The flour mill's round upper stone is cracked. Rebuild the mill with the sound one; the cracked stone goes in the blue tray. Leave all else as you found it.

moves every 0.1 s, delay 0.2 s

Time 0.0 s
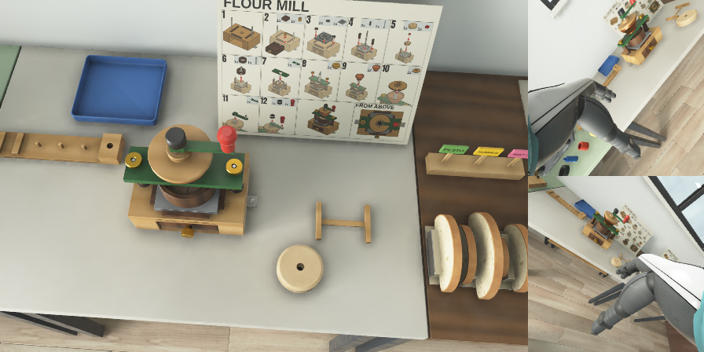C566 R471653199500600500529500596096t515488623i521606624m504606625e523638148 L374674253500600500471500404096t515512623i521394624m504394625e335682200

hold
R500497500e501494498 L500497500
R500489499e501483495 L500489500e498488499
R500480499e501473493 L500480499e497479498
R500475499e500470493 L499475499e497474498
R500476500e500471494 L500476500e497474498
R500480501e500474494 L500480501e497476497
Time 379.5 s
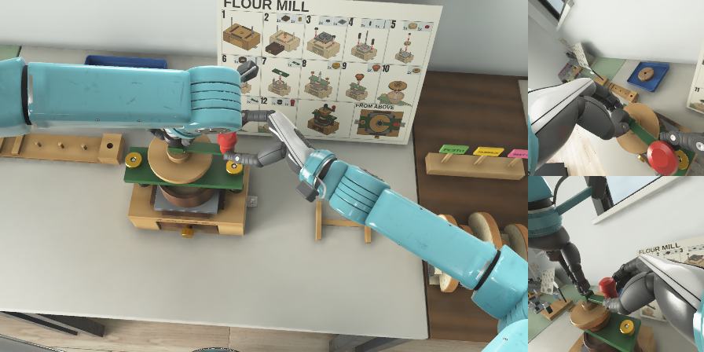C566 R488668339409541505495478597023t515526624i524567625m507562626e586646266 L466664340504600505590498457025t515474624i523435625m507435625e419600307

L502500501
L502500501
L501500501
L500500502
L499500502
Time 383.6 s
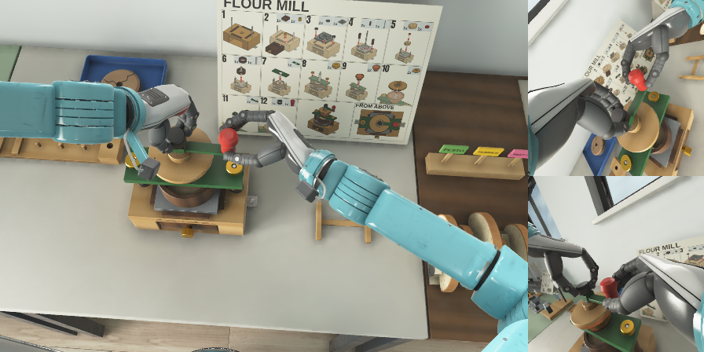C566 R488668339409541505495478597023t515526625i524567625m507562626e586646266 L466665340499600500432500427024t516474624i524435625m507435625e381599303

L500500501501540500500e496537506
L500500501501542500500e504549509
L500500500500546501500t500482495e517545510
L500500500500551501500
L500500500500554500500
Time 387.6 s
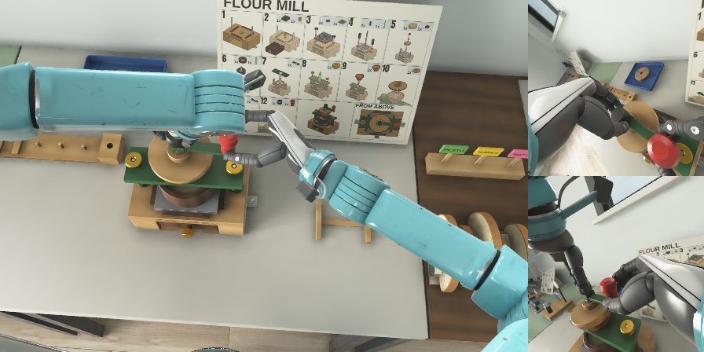C566 R488668339409541505495478597023t515526625i524567625m507562626e586646266 L466665341500600501577501437024t516472624i524433625m506433624e417601308

L499499500500556500500t502472489i498515495m499514494
L500499500500557500500t502469488i497517495m499516494
L500499500500557500500t502473490i497515496m499515495e448501494
L500499500500556500500t502476492i498514496m500513495
L500499500499552500500t501481494i498510497m501509497
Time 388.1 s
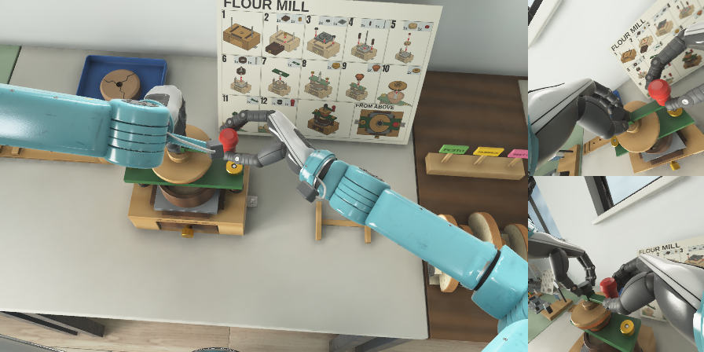C566 R488667339409541505495478597023t515526625i524567625m507562626e586646266 L466665341499600501488501401023t515471624i524433625m505434625e392599307

L500500500499548499500t500486496i499507498m501507498
L501500501499544499500t500490498i499505499m501505499e479509495
L500500501500541500500t500493498i499504499m500503499
L500500501500540500500t500494499i499503499
L501500501500541500500t500495499m500502499e500530505
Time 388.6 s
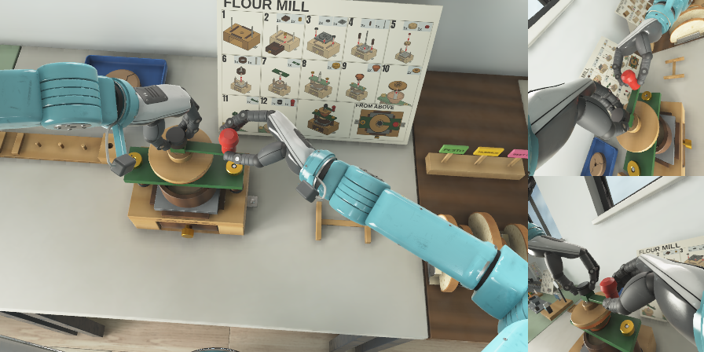C566 R488668339409541505495478597023t515526625i524567625m507562626e587646266 L466665340499600500418500443025t515473624i524433625m506434625e379604304

L500500500500543500500t500492498i500504499m500504498e508543508
L500500500500546500500t500487497i499506499m500506498e519542509
L500500500500551500500t501483495i499508498m500508497
L500500500501554500500t501481495i499509498m500509497
L501500499501551500500t501482495
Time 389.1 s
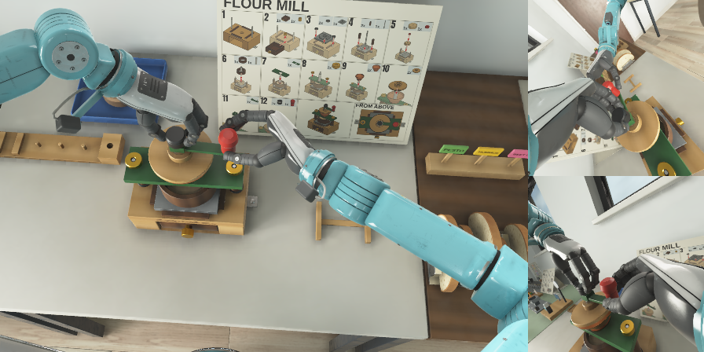C566 R488667339409541505495478597023t515526625i524567625m507562626e586646266 L466665341500600500402500520024t515473624i524433625m506434625e385621308

L501500499500543501500t500488497i499506498m500506498
L500500499500527501500t500497499i499502499m500502499
L500500500501509501500t500501500i500499500m500499500
L499500500501486501500t500501500i500498500m500498500e482496499
L499500500501466501500t500501500i500497500m500498500
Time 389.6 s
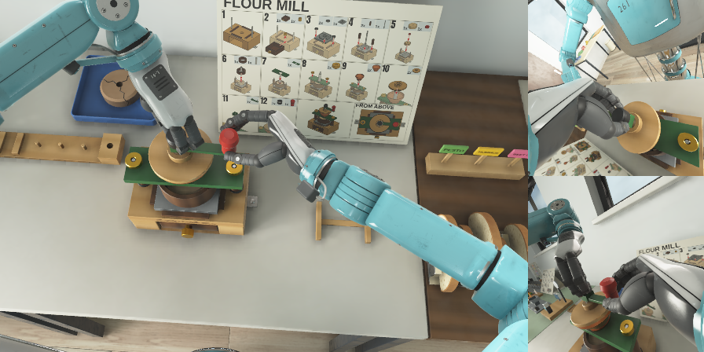C566 R488668339409541505495478597023t515526625i524567625m507562626e586646266 L466665341501600500430501572026t516474624i524433625m506434625e403623311

L499500500500452501500t500502500i500497500m500497500
L499500500500446500500t500506500i500494500m500494500
L500500500500447499500t500508500i500493500m500492500e459483489
L500500500500451499500t500506500m500494500
L500500499500455499500e482471492
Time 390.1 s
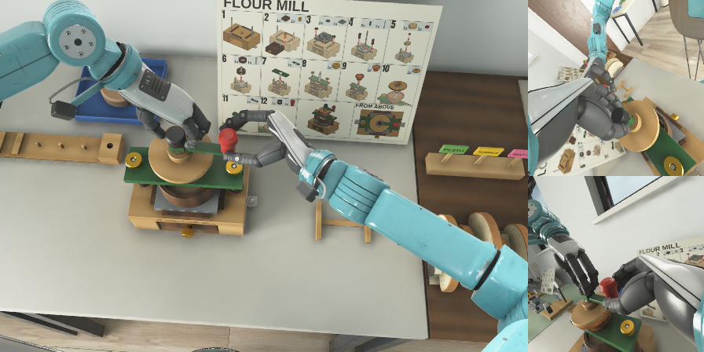C566 R488668339409541505495478597023t515526625i524567625m507562626e586646266 L466665341499600501400499501038t515480624i524426625m506427625e382619306

L500499499501457499500
L500499500500459499500e501474497
L501500500500457499500
L501500500500454499500
L501500500500450499500
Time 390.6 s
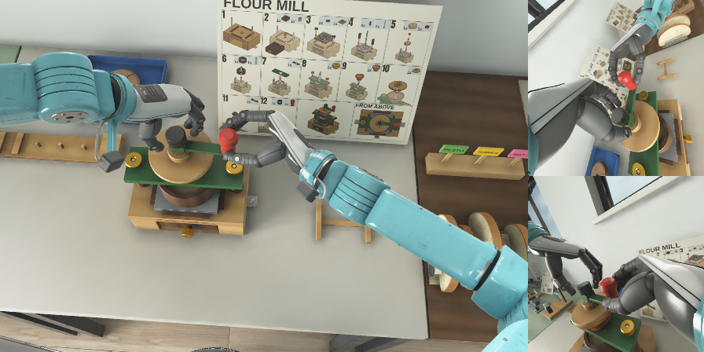C566 R488668339409541505495478597023t515526625i524567625m507562626e586646266 L466665341499600500429500430044t515483624i524424625m506424625e379606304

L501499500500446500500e537489508
L501500500500444500500
L500500500500442500500
L500500500500442500500e554502505
L500500500500442501500
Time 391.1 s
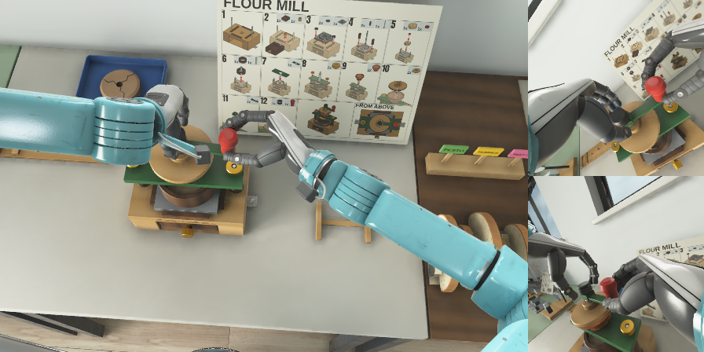C566 R488668339409541505495478597023t515526625i524567625m507562626e587646266 L466665341501600500517500401044t515483624i524424625m506424625e398603308

Re500499500 L500500499500445501500t500494500i500505500m500505500e550502498
L501502498499450501500i500510500m500510500e544502495
L501500499499462500500i500510500m500505500
L500500499500481500500t500496500i500505500m500505500
L499500499t500496500i500503500m500503500
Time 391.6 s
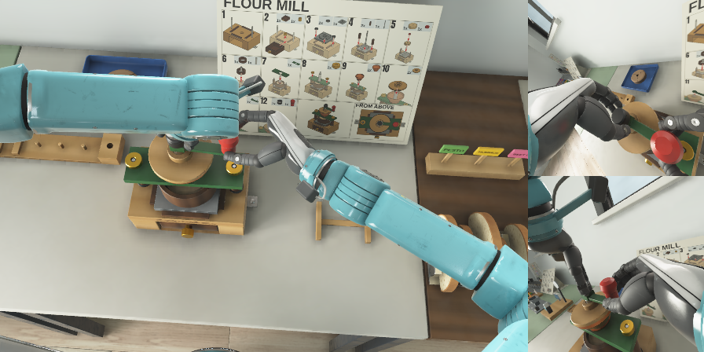C566 R488668339409541505495478597023t515526625i524567625m507562626e586646266 L466665341500600500588500453031t515478624i524432625m506431625e420605308

Lt500496500i499500500
Lt500495499i499503499m500502499
L501500500499502500500t502479494i498511497m500510496
L500500500500515500500t504466486i498518494m499516492e491488499
L500500500500532500500m499516493
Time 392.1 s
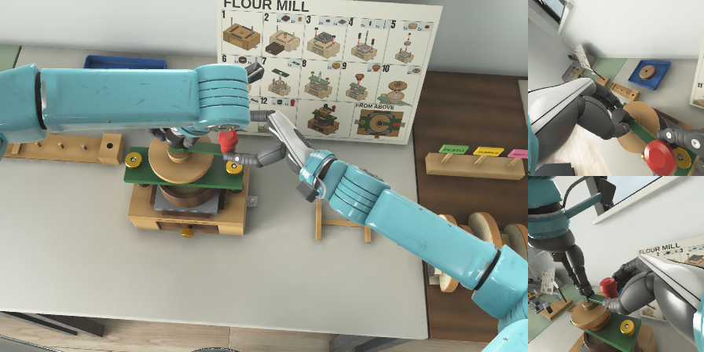C566 R488668339409541505495478597023t515526625i524567625m507562626e586646266 L466665341500600500590500456026t515474624i523433625m506433625e421605308

L499500500500546501500t503469488i498518494m499515494
L499499500500553500500t501471490m500514495
L499500500500556500500t500475491i497516495m501512496
L500500500500556500500t499479494i498512497m501509497
L500500500499556500500t498486496i499509498m500506498e449503495
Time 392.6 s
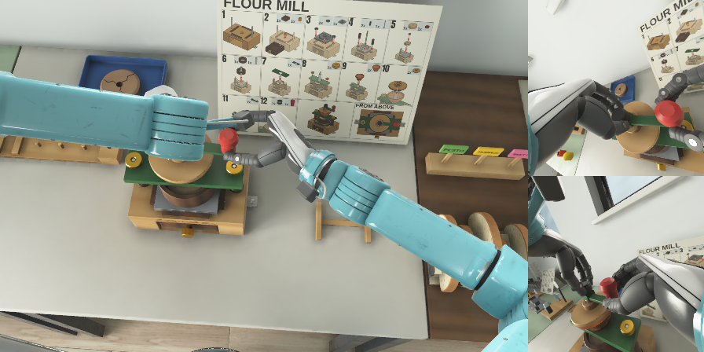C566 R488668339409541505495478597023t515526625i524567625m507562626e587646266 L466665341500600501531501405023t517473624i524434625m506435625e403600308

L500500500499556500500t498490498i499507499m500504499
L500500500500553500500t498493498i499505499m500503499e459508492
L500501500500549499500t498495499i499504499m500502499
L500501500499545500500t499496499i499503499m500501499
L500500501499542500500t499494499i499504499m500502499
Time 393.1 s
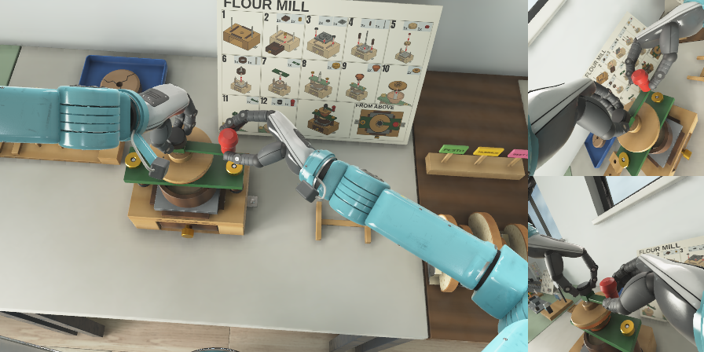C566 R488667339409541505495478597023t515526625i524567625m507562626e586646266 L466665340499600501439500421025t515474624i524434626m506434625e381603304

L500500501500541499500t500490498i499506499m500504499
L500500501500542499500t500484496i499509498m500507498e499528504
L500500501500544500500t501483495i499510497m500508497e508541507
L500501500500547500500i499510497e521541510
L500501500500551500500t500486497i499509498m500507498
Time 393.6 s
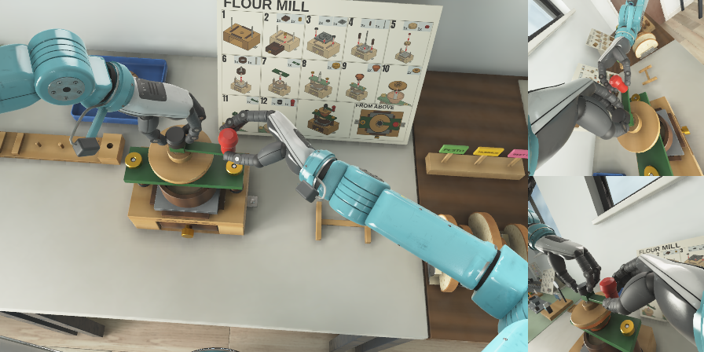C566 R488668339409541505495478597023t515526625i524567625m507562626e586646266 L466665341500600500401500485024t515474624i524434626m506435625e379615305

L500501500501554500500t500488497i499508498m500506498
L501500500501551501500
L501500500501542501500t500491498i499505499m500504499
L500500499500527501500t500497500i500501500m500501500
L499500500501509501500t500501500i500499500m500499500
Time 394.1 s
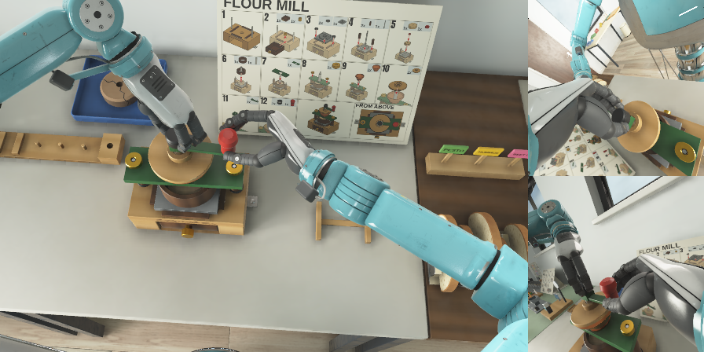C566 R488668339409541505495478597023t515526625i524567625m507562626e586646266 L466665341501600500425501566025t515474624i525435626m506435625e400623310

L499501501501485501500t500501500i500499500m500498500e482498499
L499501501501465501500t500501500i500498500m500498500
L499501500500452500500t500502500i500497500m500497500
L500500500500446500500t500505500i500493500m500493500e450493489
L500500500500447499500t500506500i499491500m500492500
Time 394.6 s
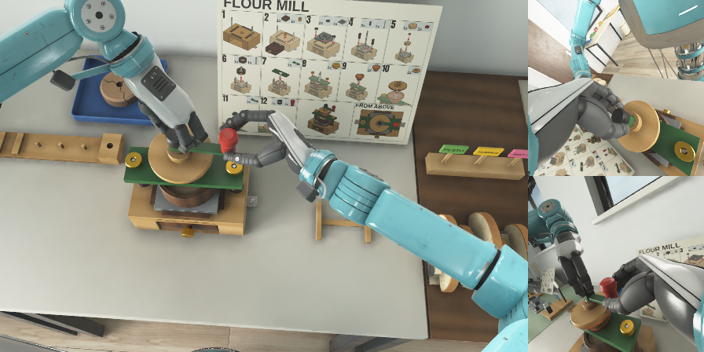C566 R488668339409541505495478597023t515526625i524567625m507562626e586646266 L466665341499600501408499538030t515477625i525432626m506432625e390623309

L500499499500451499500
L500500499500454499500t501503500i499497500
L501499500501456499500
L501499500501456499500
L501500499500453499500
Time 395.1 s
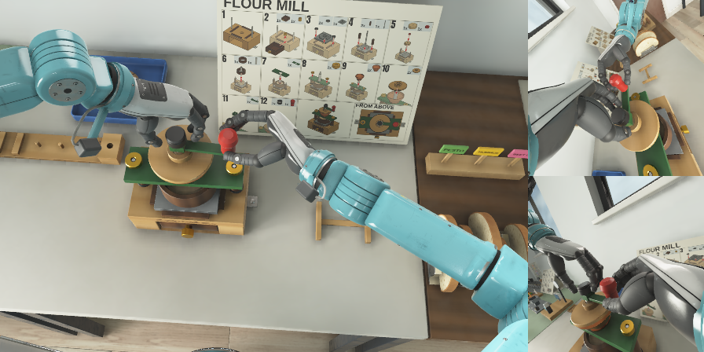C566 R488668339409541505495478597023t515526625i524567625m507562626e586646266 L466665341499600500411499454044t515483625i524424626m506424626e377614305

L500500500500451499500
L500499501500448499500
L501499501500444499500
L501500500500442500500e549496510
L501500500500442501500
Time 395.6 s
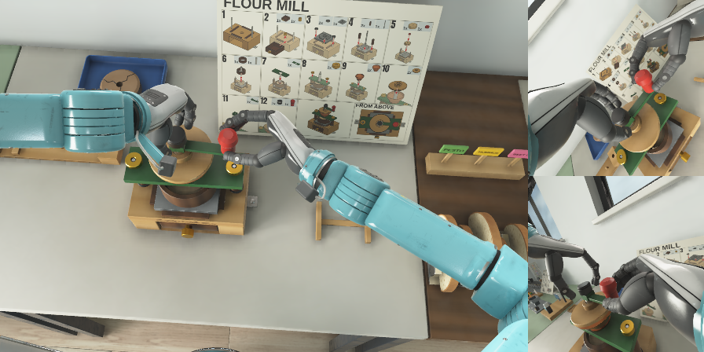C566 R488668339409541505495478597023t515526625i524567625m507562626e586646266 L466665341501600500482500402044t515483625i524424626m506424626e388611308

L500500500500442501500e554496503
L500501499500443501500t500498500i500502500m500501500e553485498
L500501498500447501500t500494500i500506500m500505500e549483495
L500500499500452501500t500494500
L501498500500468500500t500495500i500506500m500505500e525501496
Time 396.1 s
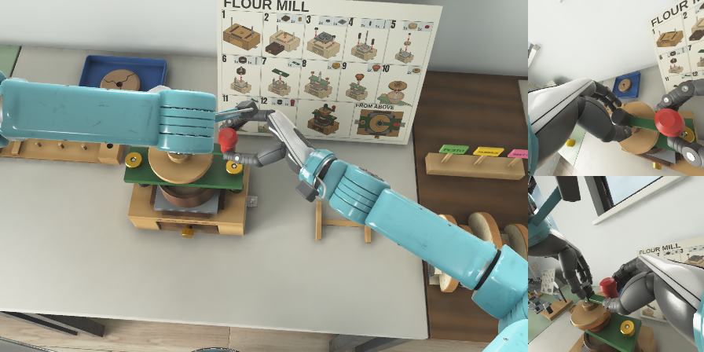C566 R488668339409541505495478597023t515526625i524567625m507562626e586646266 L466666341500600500574500433040t515481625i524426626m506425626e414606309

L500501499500486500500t500495500i500506500m500505500
Lt500496500m500505500
Lt500498499i500503499m500502499
Lt501488497i499507498m500505498
L501500500500505500500t501485496i499509498m500506498e497495500
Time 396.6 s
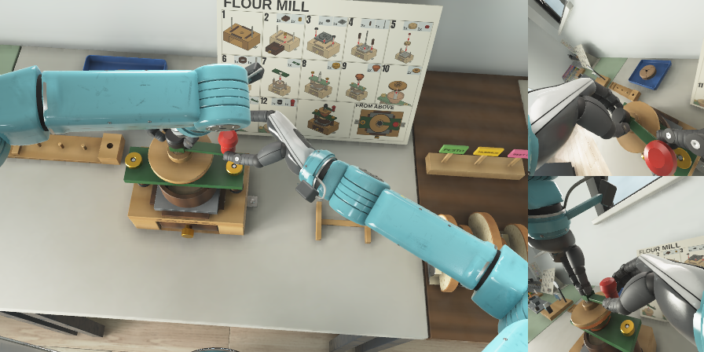C566 R488668339409541505495478597023t515526625i524567625m507562626e586646266 L466665341500600501590500457027t516475625i524433626m506433625e421607308

L500499500500521500500t501483496i499509498m500507498e489483499
L499499500500537500500t501481494i499511497m500508497
L499500500499548500500
L500500500499554500500t501481494i498513496m500509497
L500500500500556500500
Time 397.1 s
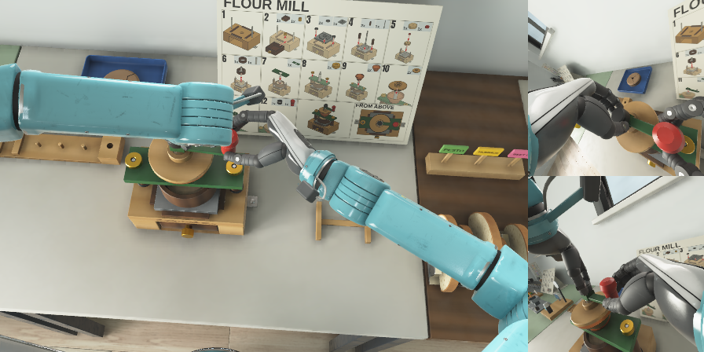C566 R488668339409541505495478597023t515526625i524567625m507562626e586646266 L466665341500600500562500421023t516472624i524434626m506434625e412601308

L500500500500557500500
L500500500500557500500t501483495i498511497m500508497e448505494
L500500500500555500500t500485496i499510498m500507498
L500500500499551500500t500486497i499509498m500506498
L500500500499547500500t500488497i499508498m500505498e472508493
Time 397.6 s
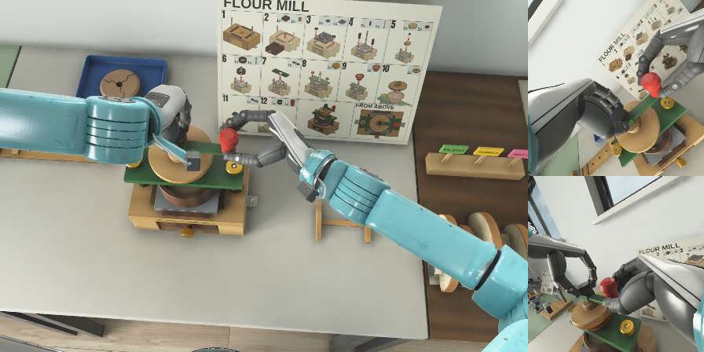C566 R488667339409541505495478597023t515526625i524567625m507562626e586646266 L466665341499600501465500406024t516473624i524434626m506434625e386602306

L500500500499544499500t500489498
L500500501500542499500t500492498i499506498m500503499
R500500500 L500500501500541500500t500494499i499505499m500502500
L500500501501543500500t500495499i499504499m500501500e502533505
L500500500500545500500e512543508
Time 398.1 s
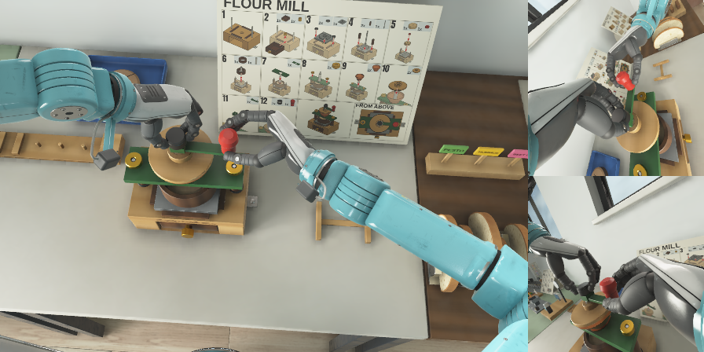C566 R488667339409541505495478597023t515526625i524567625m507562626e586646266 L466665341500600500409500459025t515474624i524434626m506434625e378608304

L500501500500548500500i499504499
L500501500500552500500t500496499
L500500499501553500500
L501500499501550501500t501495499
L500500499500539501500t500497500i500502500m500501500e543494504
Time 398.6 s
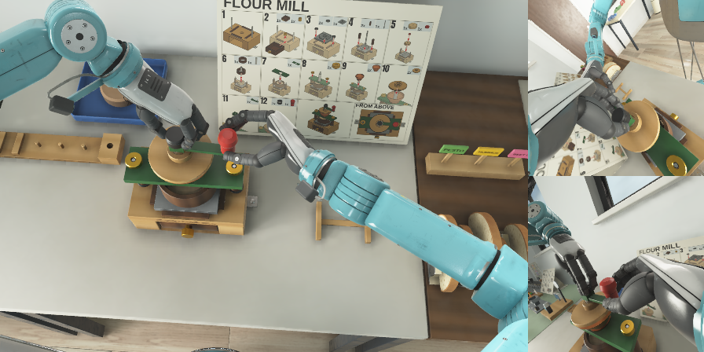C566 R488667339409541505495478597023t515526625i524567625m507562626e586646266 L466665341501600500410500544026t515475624i524434626m506434625e392623309

L500500500500522501500t500499500i500501500m500501500
L499500500501501501500t500501500i500499500m500499500
L499501501501479501500t500501500i500498500m500498500
L499501501501461501500t500502500i500497500m500497500e456499495
L499500500500449500500t500503500i500497500m500497500
